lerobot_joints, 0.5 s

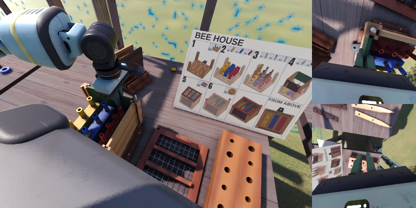R joints 161 64 -108 105 -67 105 101, 440 -366 301, 0 0 -100, -86 -51 0, 14. L joints 132 67 -104 128 93 -85 159, 399 296 110, 0 -1 -100, -99 -16 0, 7. Torso joints 383. Base. Head 29 52. Camera 189 36 479, 55 30 -78, 48 -88 0
{"right_j1.pos": 160.5, "right_j2.pos": 64.3, "right_j3.pos": -107.8, "right_j4.pos": 105.5, "right_j5.pos": -67.3, "right_j6.pos": 104.8, "right_j7.pos": 100.9, "right_grip.pos": 13, "left_j1.pos": 131.8, "left_j2.pos": 67.4, "left_j3.pos": -104.2, "left_j4.pos": 128.2, "left_j5.pos": 93.0, "left_j6.pos": -85.1, "left_j7.pos": 159.0, "left_grip.pos": 7, "t1.pos": 383.2, "forward.pos": 0.0, "left.pos": 0.0, "turn_left.pos": 0.0, "pan.pos": 28.7, "tilt.pos": 51.5}

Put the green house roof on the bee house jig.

{"right_j1.pos": 160.5, "right_j2.pos": 64.2, "right_j3.pos": -107.8, "right_j4.pos": 105.5, "right_j5.pos": -67.3, "right_j6.pos": 104.8, "right_j7.pos": 100.9, "right_grip.pos": 13, "left_j1.pos": 131.8, "left_j2.pos": 67.4, "left_j3.pos": -104.1, "left_j4.pos": 128.2, "left_j5.pos": 93.0, "left_j6.pos": -85.1, "left_j7.pos": 159.0, "left_grip.pos": 18, "t1.pos": 383.2, "forward.pos": -0.2, "left.pos": -0.2, "turn_left.pos": 0.0, "pan.pos": 28.6, "tilt.pos": 51.5}
